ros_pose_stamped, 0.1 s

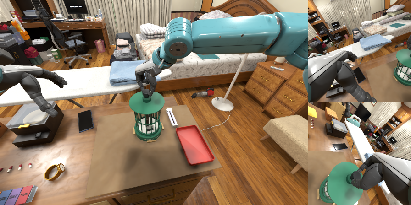R 527 -112 255, 0 0 -100, 86 51 0, 13, tips 16 27 124, 15 67 125, 7 44 65. L 507 152 303, 2 -39 -92, -100 -5 0, 96, tips 15 25 116, 21 -118 116, 4 -119 118. Base. Head -17 42. Camera 154 -25 536, 71 -22 -67, -30 -95 0
right_pose: {position: {x: 0.5269, y: -0.1121, z: 0.2546}, orientation: {x: 0.494, y: 0.869, z: -0.002, w: 0.002}}
right_gripper: {position: 0.0134}
right_thumb: {thumb_x: 0.0158, thumb_y: 0.0271, thumb_z: 0.1239}
right_index: {index_x: 0.0147, index_y: 0.0669, index_z: 0.1252}
right_middle: {middle_x: 0.0068, middle_y: 0.0440, middle_z: 0.0650}
left_pose: {position: {x: 0.5066, y: 0.1524, z: 0.3030}, orientation: {x: 0.709, y: -0.677, z: 0.143, w: 0.139}}
left_gripper: {position: 0.0960}
left_thumb: {thumb_x: 0.0154, thumb_y: 0.0250, thumb_z: 0.1156}
left_index: {index_x: 0.0211, index_y: -0.1184, index_z: 0.1164}
left_middle: {middle_x: 0.0040, middle_y: -0.1192, middle_z: 0.1178}
base: {forward: 0.0000, left: 0.0000, turn_left: 0.000}
head: {pan: -0.304, tilt: 0.729}

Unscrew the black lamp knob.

right_pose: {position: {x: 0.5270, y: -0.1112, z: 0.2551}, orientation: {x: 0.307, y: 0.952, z: 0.001, w: 0.001}}
right_gripper: {position: 0.0000}
right_thumb: {thumb_x: 0.0164, thumb_y: 0.0404, thumb_z: 0.1203}
right_index: {index_x: 0.0172, index_y: 0.0518, index_z: 0.1212}
right_middle: {middle_x: 0.0068, middle_y: 0.0445, middle_z: 0.0633}
left_pose: {position: {x: 0.5064, y: 0.1526, z: 0.3031}, orientation: {x: 0.709, y: -0.677, z: 0.143, w: 0.139}}
left_thumb: {thumb_x: 0.0153, thumb_y: 0.0252, thumb_z: 0.1154}
left_index: {index_x: 0.0211, index_y: -0.1186, index_z: 0.1163}
left_middle: {middle_x: 0.0040, middle_y: -0.1194, middle_z: 0.1177}
head: {pan: -0.303, tilt: 0.729}
